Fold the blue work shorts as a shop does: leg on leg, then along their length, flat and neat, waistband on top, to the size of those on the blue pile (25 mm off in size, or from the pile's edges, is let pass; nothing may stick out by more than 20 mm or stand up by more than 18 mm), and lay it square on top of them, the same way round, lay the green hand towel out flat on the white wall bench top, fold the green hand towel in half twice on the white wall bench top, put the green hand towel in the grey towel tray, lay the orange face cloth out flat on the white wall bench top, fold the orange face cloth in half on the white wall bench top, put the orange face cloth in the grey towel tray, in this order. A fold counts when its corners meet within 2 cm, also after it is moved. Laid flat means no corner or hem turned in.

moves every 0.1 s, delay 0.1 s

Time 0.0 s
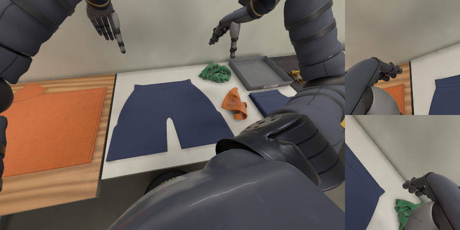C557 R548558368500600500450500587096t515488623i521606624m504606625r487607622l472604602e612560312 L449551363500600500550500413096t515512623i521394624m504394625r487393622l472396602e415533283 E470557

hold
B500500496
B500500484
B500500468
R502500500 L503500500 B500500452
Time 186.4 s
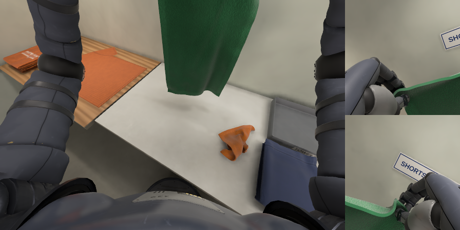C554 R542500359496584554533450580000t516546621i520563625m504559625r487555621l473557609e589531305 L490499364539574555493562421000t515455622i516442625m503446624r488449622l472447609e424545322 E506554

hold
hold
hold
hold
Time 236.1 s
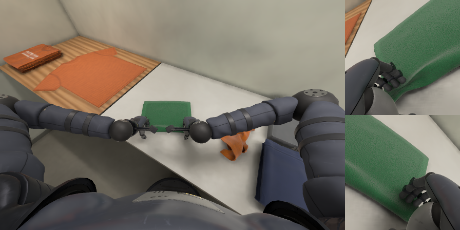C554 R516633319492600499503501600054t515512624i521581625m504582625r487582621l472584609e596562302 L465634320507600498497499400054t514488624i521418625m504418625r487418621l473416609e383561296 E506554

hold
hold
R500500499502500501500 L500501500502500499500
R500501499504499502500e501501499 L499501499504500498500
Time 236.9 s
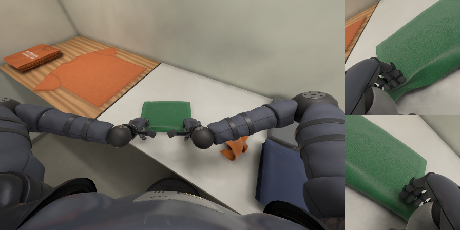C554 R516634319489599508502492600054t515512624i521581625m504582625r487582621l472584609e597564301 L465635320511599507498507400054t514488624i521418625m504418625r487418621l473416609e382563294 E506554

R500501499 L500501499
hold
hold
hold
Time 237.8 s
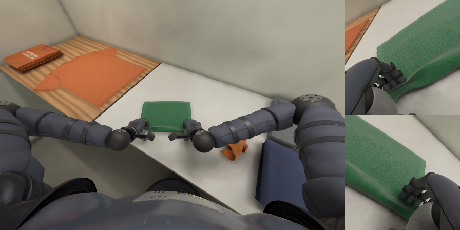C554 R516636319488599511502490599054t515512624i521581625m504581625r487582621l472584609e598565301 L465635320512599510498510401054t514488624i521418625m504418625r487418621l473416609e382564294 E506554

Rm500501500 L501502500m499499501
R499502500
Rt500499500 L500502500
L500503500t501501500
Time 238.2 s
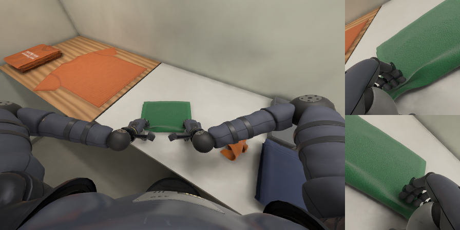C554 R516636319488599511502490599055t514512624i521582625m504582625r487582621l472584609e597566301 L465636320512599510498510401054t514488624i521418625m503418625r487418621l473416609e382564294 E506554

Rr501501501
hold
Rt501499500 Lm501500500
hold
Lt501501501i500499501
hold
R500502500r499500499
Rt501501500i500498500m500498500r499497499l500498500 L500503501t501498500i500503500m500502500r500502500l500503500
R500502501t501506500i500497500m500499500r500494500l500495500 Lt501493499i500503499r500505500l500505500
R500502502499500501500t501514499i500493500m500496500r500494500l500495500 L500502502t502483498i500508499m500505500
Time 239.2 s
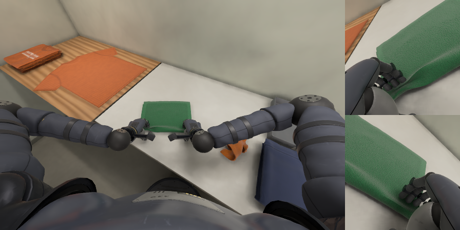C554 R516636319488599511502490599053t515513624i521580625m504581625r487581621l472582609e598566301 L465636320512599510498510401052t515487625i521419626m504419625r487419621l473418609e382564294 E506554

R500502503t502526496i500487499m500493499r500495500l500496500 L500502503t502471494i500514498m500508499r500505500l500504500
R500502503t502527494i500485498m500492499r500495500l500496500 L500502503t502471492i500517497m500510498r500505500l500504500
R500502502500500500500t502523493i500485497m500490498r500493500l500494500 L500502502500500500500t501480494i500514497m500510498r500507500l500507500
R500502502501500500500t499487503i500502501m500498501r500496500l500497500 L500501502501500500500t499516504i500498501m500501501r500503500l500502500
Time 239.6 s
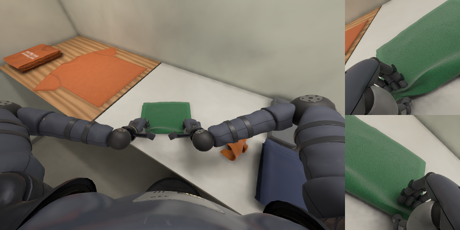C554 R516636321487599511502490599013t517541619i521566624m504573624r488574622l472576609e598565301 L465636321512599510498511401009t517456618i521434623m504429623r488426621l473424609e382564294 E506554

R500502502t498479506m500499502 L500502502t498524507m500499502r500502500l500502500
R500502503501500500500t498481506i500505502m500499502r500497500l501498500 L499503503501500500500t498520506i500497502m500500502r500503500l500502500
R500502504501500500500t500499501i500500501m500502501r500495500l501494500 L499502504t499501501i500499500m500498501r500505500l500506500
R501503504501500500500t501512498i500495499m500501500 L499503504501499500500t500488498i500503499m500499500
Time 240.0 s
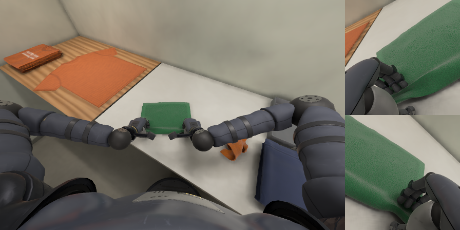C554 R516636322488598513502487599032t515523625i521569625m504570625r488570621l473572609e598566301 L465636322512598512498512401031t515476624i521430625m504431624r488430621l473428609e382565295 E506554

R501503504501500500500t502523494i500490498m500498499r500496500 L500503504502499500500t502477494i500509498m500502499r500504500
R500502503502500500500t502521493i500490497m500496499r500497500l500498500 L500503503502500500500t502478493i500510498m500503499
R500502503502500500500t502523490i500487496m500494499l500498500 L500502503502500500500t503476489i499514496m500506499l500501500
R501502503502500500500t502522489i499486495m500493498r500498501l500497500 L499502502502500500500t502479490i499514496m500506499r500502501l500502500
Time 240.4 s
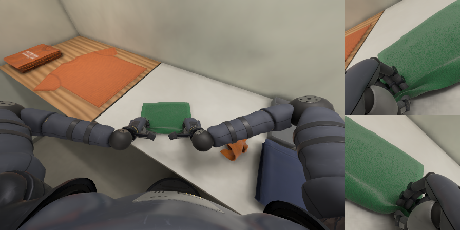C554 R516636323488598516502484599006t517543619i521561624m504567624r488565621l473568609e598566301 L465636324512598515498516401006t516456620i521436624m504434623r488434621l473431610e382566295 E506554

R501503503502500500500t502519491 L499502503502500500500m500506499l500503500
R500503502503500500500m500494499r500498500l500498500 L499503503503500500500i500514496m500505499r500502501
R500503502503500500500t502518491i500484495m500494499r500498500l500498500 L500503503504500500500t503480490i500516495m500506499r500502500l500503500
R500503502504500500500m500494499l500498500 L500503503504500499500m500506499r500502500l500503500
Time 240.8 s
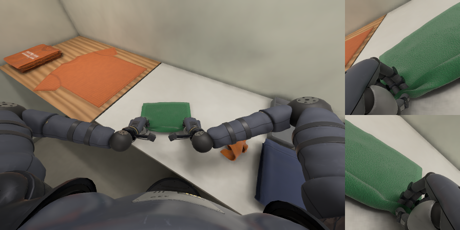C554 R516636324488597520502480598002t517546619i520562624m504564623r488562621l473565609e597568301 L465636325512597520498521402003t516455620i521437624m504437623r488438621l473434610e382567294 E506554

R500503503504500500500t502519490i500483494m500493498r500498500l500497500 L499503503504499499500t503479490m500507499l500503500
R500502503504500500500t502520490i499482494 L499502503504499500500t503479489i499517494r500501500
Rl500498500 L500503503i499518494m500507498r500501501l500502500
R500502502501500500500r500499501 Lt503478489m500508498r500502501l500502500
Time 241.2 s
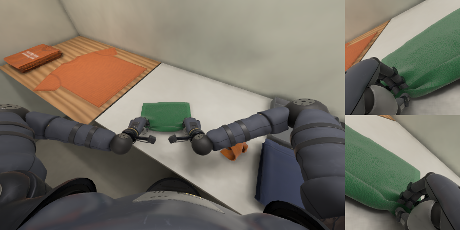C554 R516636325488596525502475597002t517546620i520562625m504563624r488560621l473562609e597569301 L465636326513596526498526403002t516454620i520436625m504437624r488440621l473437610e383568294 E506554

Rt502521489i500481493m501493498l500498500 L499502502500500500500t503478488
R501503501i500480493m501492498r500499500 L499503502i500519493
Rr500499500 Lt503477488i500520493m500508497r500501500l500501500
R500503501t502522488r500499500
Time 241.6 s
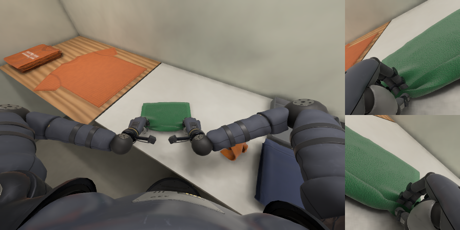C554 R516636325488596526502474597001t518546620i522562626m505563624r488559622l473560609e597569301 L465636326513596526498526404002t517454621i521437625m504438624r488441622l472439610e383568294 E506554

Ri498480492m500492497r500498500l500499500 Ll500501500
Lt503476487m501509497r500501500l500501500
Li499521492l500501500
Ri499479492
R501502501 L500501501r500502500
R501494505498500500500 L499493506498500500500l500501500
R501485510 L499484511497500500500
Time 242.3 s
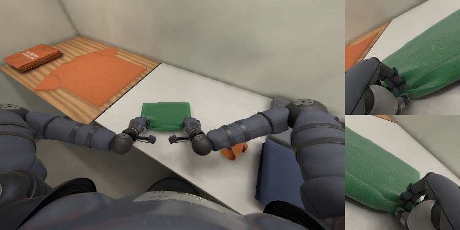C554 R516635326488596525502475597001t517546620i520562626m504562624r488557622l473559609e597568300 L465635327512596525498525403001t517454621i521437626m504438625r488443622l472441609e382567294 E506554

R501478512497500500500m500492497 L500478513497500500500
R501475509496500500500t503523488l500499500e504477502 L500475511496500500500
R501473508496500500500e504474502 L501474508496500500500
R501473508496500500500 L501473507496500500500
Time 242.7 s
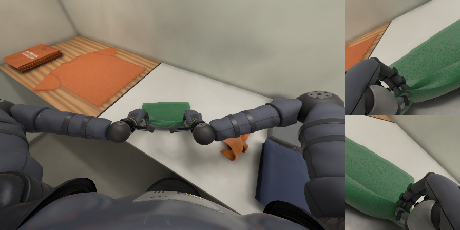C554 R517625330488597520502480598001t517546621i520562626m504563624r488557621l472559609e599559301 L465625331513597520498520402001t517454621i521437625m504439625r488443622l472441609e381560294 E506554

R501474507496500500500t503524487m500491497r500499500 L500474508496500500500m500509496
R501474506496500500500i500478492 L500474507496500500500e499481500
R500474506496500500500 L501474506496500500500t503475486e499480501
R500474505496500500500i499478491m501490496r500499500l500499500 L501474505496500500500
